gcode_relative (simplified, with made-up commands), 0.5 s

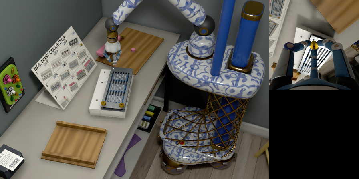R 506 199 133, 2 0 -100, -99 -11 -2, 20, tips 0 -19 145, 16 9 145, -15 9 145. Base. Camera -220 1583 1462, 28 -65 -71, -92 -39 -1

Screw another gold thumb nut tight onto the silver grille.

G91 G1 X-1.6 Y5.3 Z0.1 A0.3 B0.2 C0.8 S4.3
